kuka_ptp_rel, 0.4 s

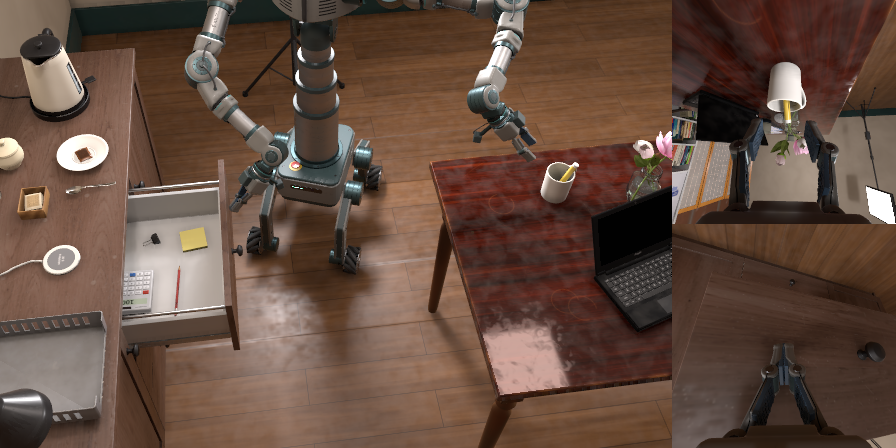R joints 68 9 -109 70 -143 85 -50, 555 -111 100, 42 -50 -75, 76 65 0, 0. L joints 51 93 -63 104 -136 88 -70, 354 709 344, -1 71 -70, -100 -3 -1, 53. Torso joints 331. Base. Camera 1904 499 1834, -61 -13 -78, -22 97 1

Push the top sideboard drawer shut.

R: PTP_REL {A1 1.95, A2 8.88, A3 -1.04, A4 0.13, A5 -0.23, A6 -7.65, A7 -4.59}
R: GRIP(0.5)
L: PTP_REL {A1 3.21, A2 1.55, A3 3.96, A4 1.46, A5 16.63, A6 1.08, A7 -4.14}
L: GRIP(57.3)
SET_base({forward 0.1, left -0.7, turn_left -0.03})
